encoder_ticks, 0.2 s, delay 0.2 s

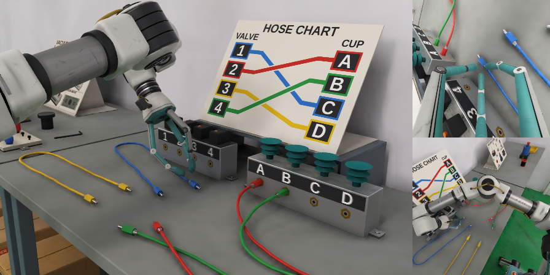R joints 118 1 -119 60 -86 108 140, 648 -90 859, 0 -66 -75, 0 75 -66, 18, tips 0 -15 199, 14 8 199, -13 8 200. Torso joints 201. Base. Camera -21 -803 1230, 69 67 -29, 70 -71 1
3393,2061,695,2729,1065,3274,3639,18,0,-15,199,14,8,199,-13,8,200,201,0,0,2048

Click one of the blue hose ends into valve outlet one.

3369,2056,687,2721,1055,3257,3647,19,0,-15,199,13,8,200,-13,8,199,201,0,0,2048
